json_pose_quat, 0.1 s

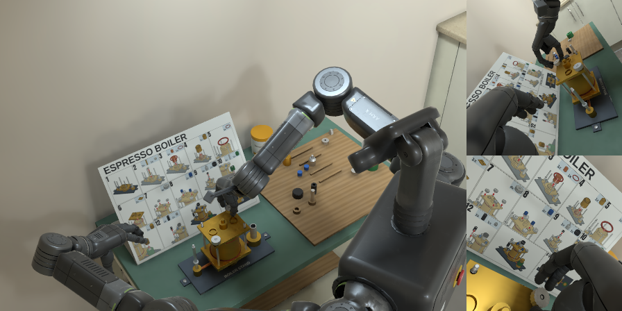R 509 -110 155, 3 -2 -100, 87 -49 4, 26, tips 14 27 124, 24 68 125, 5 68 125, -10 43 56, -22 42 51. L 596 195 209, -4 -28 -96, 10 95 -28, 96, tips 15 12 123, 21 -106 124, 4 -106 125, -13 -107 122, -28 -104 102. Base. Camera -147 727 1281, 45 -60 -66, -83 -56 -6
{"right": {"position": [0.509, -0.110, 0.155], "rotation": [0.016, 0.862, 0.506, 0.008], "gripper": 0.026, "thumb": [0.014, 0.027, 0.124], "index": [0.024, 0.068, 0.125], "middle": [0.005, 0.068, 0.125], "ring": [-0.010, 0.043, 0.056], "little": [-0.022, 0.042, 0.051]}, "left": {"position": [0.596, 0.195, 0.209], "rotation": [0.011, -0.051, -0.988, 0.143], "gripper": 0.096, "thumb": [0.015, 0.012, 0.123], "index": [0.021, -0.106, 0.124], "middle": [0.004, -0.106, 0.125], "ring": [-0.013, -0.107, 0.122], "little": [-0.028, -0.104, 0.102]}, "base": [0.000, 0.000, 0.000]}

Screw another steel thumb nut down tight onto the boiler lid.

{"right": {"position": [0.508, -0.110, 0.155], "rotation": [0.010, 0.708, 0.706, 0.009], "gripper": 0.027, "thumb": [0.014, 0.026, 0.124], "middle": [0.007, 0.068, 0.125], "ring": [-0.010, 0.041, 0.060], "little": [-0.022, 0.040, 0.055]}, "left": {"position": [0.596, 0.194, 0.208]}}
